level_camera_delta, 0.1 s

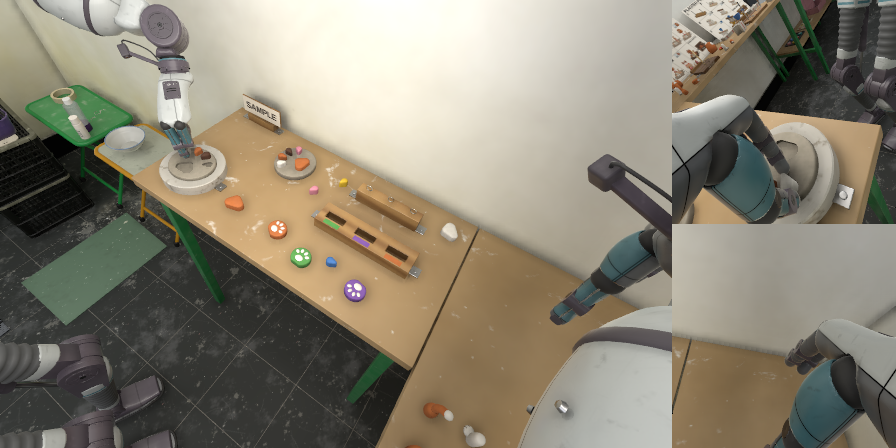R 368 344 175, 0 100 0, 87 0 50, 119, tips 21 -14 152, 30 130 154, 6 130 155. L -336 554 630, 0 100 0, -26 0 97, 10, tips 21 -36 153, 23 -77 155, 9 -55 78. Base. Camera 610, 7 80 59, 100 -8 0

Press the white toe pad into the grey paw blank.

R500500500t500500500i500500500 L500500500500500500501t500500500i500499500m500500500 B500500500
